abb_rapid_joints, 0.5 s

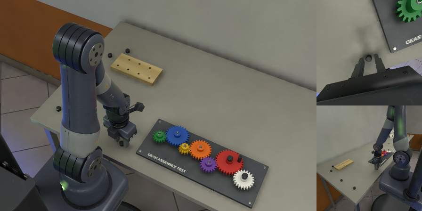R joints 0 20 136 0 24 8, 270 2 22, 1 0 -100, -13 -99 0, 32. Torso joints 457. Base. Camera -330 -480 1177, 54 30 -78, 49 -87 0
MoveAbsJ [-0.2,20.3,135.5,0.4,23.8,7.5], vmax, fine, tool0;
g_MoveTo 31.9;
Set_torso [456.7];
Set_base [0.0,0.0,0.0];

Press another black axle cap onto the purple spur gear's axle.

MoveAbsJ [-0.5,21.8,135.6,0.3,22.1,7.8], vmax, fine, tool0;
g_MoveTo 0.0;
Set_base [-0.1,0.0,0.0];
